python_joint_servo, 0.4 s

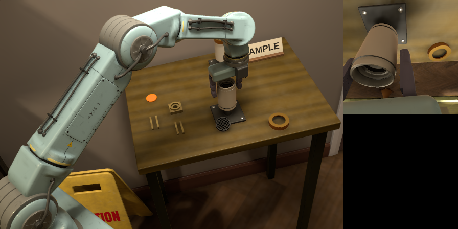R joints 5 55 -9 65 -12 72 88, 704 -104 108, -1 -1 -100, 85 -53 -1, 66. Torso joints 530. Camera -33 -602 922, 48 51 -71, 63 -77 -13
arm.servo_j([0.081, 0.958, -0.161, 1.131, -0.210, 1.262, 1.536])
arm.gripper.move(0.066)
torso.move(0.530)

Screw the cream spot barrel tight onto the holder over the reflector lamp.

arm.servo_j([0.132, 0.952, 0.037, 1.135, -0.391, 1.252, 0.799])
